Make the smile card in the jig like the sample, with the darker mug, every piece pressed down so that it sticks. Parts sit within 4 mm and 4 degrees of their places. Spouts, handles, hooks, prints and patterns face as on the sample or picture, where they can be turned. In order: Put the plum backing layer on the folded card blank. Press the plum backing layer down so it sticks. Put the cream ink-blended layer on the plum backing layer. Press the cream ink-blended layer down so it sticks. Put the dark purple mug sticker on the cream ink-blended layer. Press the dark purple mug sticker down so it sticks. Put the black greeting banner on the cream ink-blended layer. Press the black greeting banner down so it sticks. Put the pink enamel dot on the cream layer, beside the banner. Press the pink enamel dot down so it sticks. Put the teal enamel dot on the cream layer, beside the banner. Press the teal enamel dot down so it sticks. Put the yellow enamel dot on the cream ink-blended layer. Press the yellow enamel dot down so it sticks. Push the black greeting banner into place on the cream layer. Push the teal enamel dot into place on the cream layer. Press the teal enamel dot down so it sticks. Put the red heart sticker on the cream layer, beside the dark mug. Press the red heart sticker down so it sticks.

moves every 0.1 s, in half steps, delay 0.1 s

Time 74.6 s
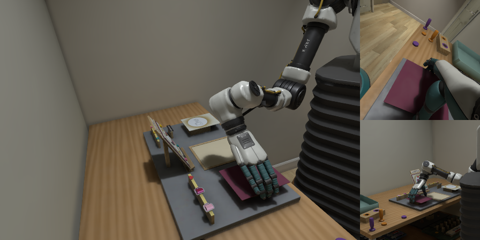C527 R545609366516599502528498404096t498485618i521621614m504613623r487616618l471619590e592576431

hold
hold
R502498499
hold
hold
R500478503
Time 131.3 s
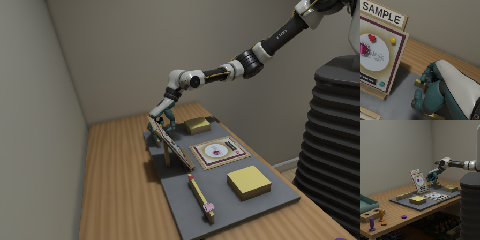C527 R475605425508594468405497469012t518528607i517566608m506543574r490540566l479539559e570558477

hold
hold
hold
hold
hold
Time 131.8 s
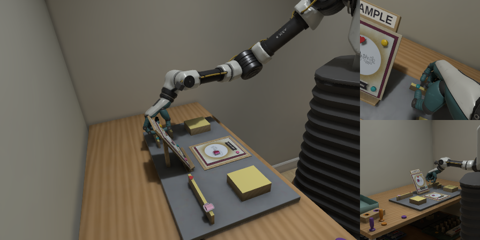C527 R472605425507595468405496469012t518528607i517566608m506543574r490540566l479539559e568558474

R504496499
hold
R504494502
hold
R503496500
hold
R500502497
R495512494
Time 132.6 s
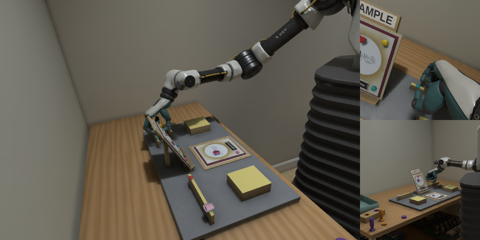C527 R472604425507595468405496469012t518528607i517566608m506543574r490540566l479539559e569558475

R491520492
R488522492
R492516494
R497506497
hold
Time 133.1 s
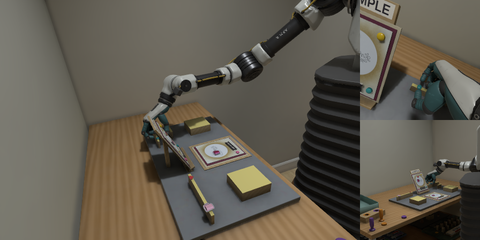C527 R469609424507594468405496469012t518528607i517566608m506543574r490540566l479539559e567559469

hold
hold
Rt500505500i501495500
hold
Ri501495500
Ri500495500
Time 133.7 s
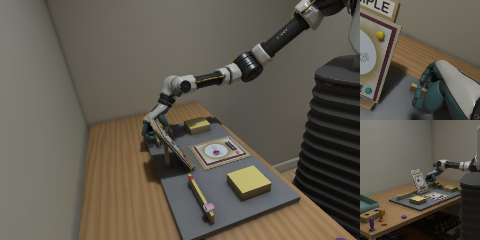C527 R469610424507595468405496469007t518531607i518562608m506543574r490540566l479539559e567559469

Rt499501500i500495500
Rt499502500i500495500
Rt500503500i501495500
Rt500504500i500495500
Rt500501499i500498499
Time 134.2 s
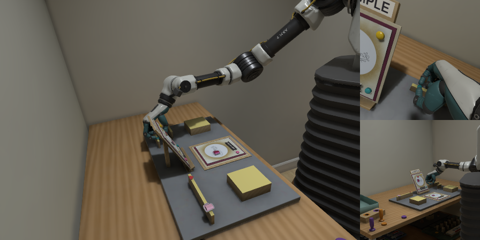C527 R469610424506595468405496469001t517534607i519556609m506543574r490540566l479539559e567559469

Rt501501498i501498498m500500498r500501498l500500498
Ri501498497m500500497r500500497
Rm500500497l500500497
Rt500501499m500500497r500500497
Rm500500497l500501498
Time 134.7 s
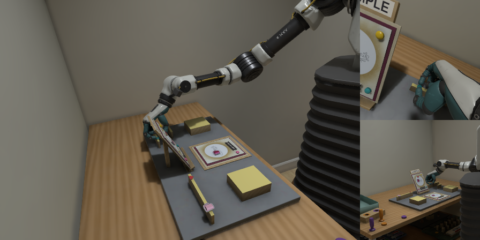C527 R469610424507595468405496469001t518534607i519556608m506543571r490540563l479539557e567559469

hold
Rr499501499
R504488499
R509470498
R528460499
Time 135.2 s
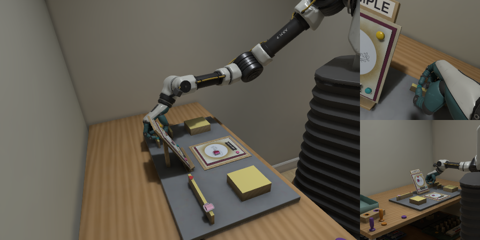C527 R470609424507595468405496469001t518534607i519556608m507543568r490541561l478540555e567558470

R560466499
R591482498
R608492497
R614498494
R617502492
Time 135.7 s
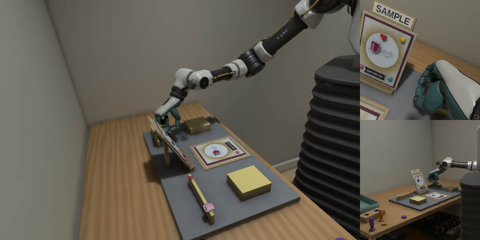C527 R484604424506595468405496469001t518534607i519556608m507543568r490541561l478540555e576558485

R616502490
R614502492
R613502493
R613504493
R605506494
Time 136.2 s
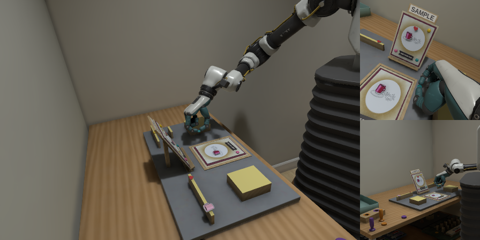C527 R512605422506595468405495469001t518534607i519556608m507543568r490541561l478540555e589553503

R595510494
R575520496
R554534496
R530544495
R513542497
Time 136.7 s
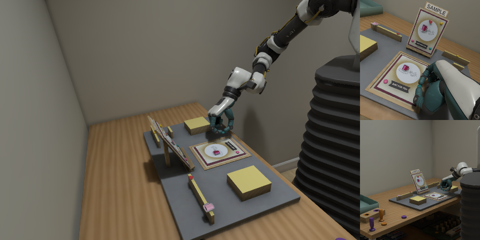C527 R533609422506595468405496469001t518534607i519556608m507543568r490541561l478540555e603556508

R503530497
hold
hold
R500498497
R500498497
hold
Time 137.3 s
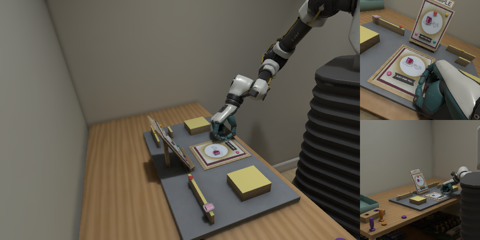C527 R534615422506594468405496469001t518534607i519556608m507543568r490541561l478540555e609562504

R497502497
R495504497
hold
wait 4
R500500497
R499500496
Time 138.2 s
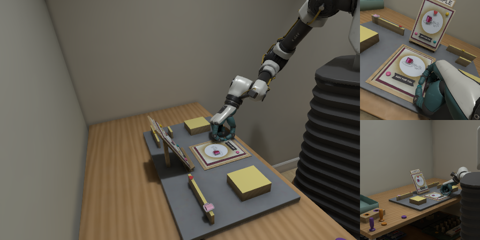C527 R534616421506595468405496469001t518534607i519556608m507543568r490541561l478540555e609563503

hold
hold
hold
Ri500499499
Rt501500500i500499500
Rt500498500i500502500
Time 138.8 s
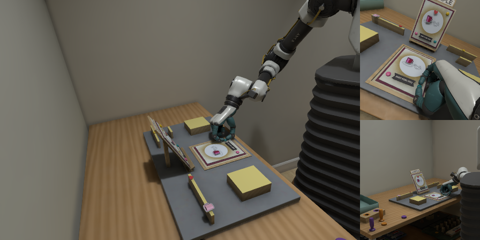C527 R534616421506594468405496469001t518534607i519556608m507543568r490541561l478540555e609563502

Rt500496500i500504500
Ri500506500m500500501r500500501
Rt499500500i499504500m500500503r500500502l500500502
R500494497m500500504l501499503
R500486497m500500504r500500502
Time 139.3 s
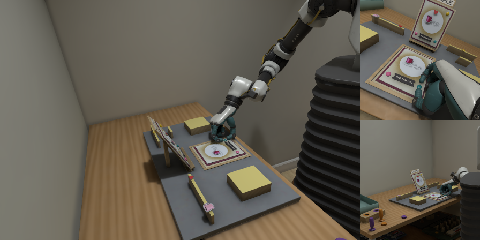C527 R534616421506595468405496469007t518531607i518562608m507543570r490541562l478540556e609563502

R504482499500498494500r500500502l501499502
R511486501504496486500m500500502r500500502l500500502
R514492501505494485500r500500502
R508496501505496490500l500500501
hold
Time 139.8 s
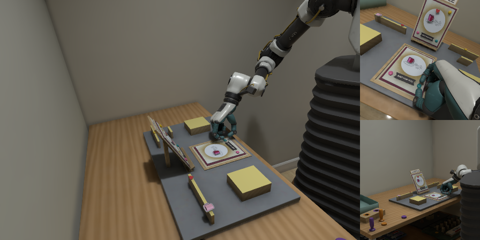C527 R535614422514594470406503466006t517532607i518562608m507543574r490541565l478539559e605559505

hold
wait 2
R510498499
R518498503
R518506503
R508514501
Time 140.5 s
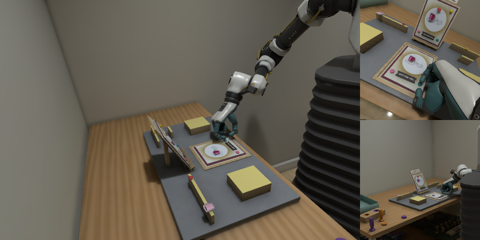C527 R537614422515595471406504466006t517532607i518562608m507543574r490541566l479539560e605558507

R503518497
R500514497
hold
hold
Ri499502503
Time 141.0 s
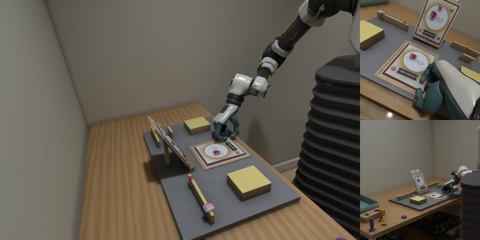C527 R538616422514595470406503466005t517532607i518561605m507543574r490541566l479539560e607560505

Ri499503504
hold
R503498500t500496500i498508504
R503480500i498509504
R487458503500502500500t500497500i498509504
R460440506i499503501
R431446512500500503500i500498498
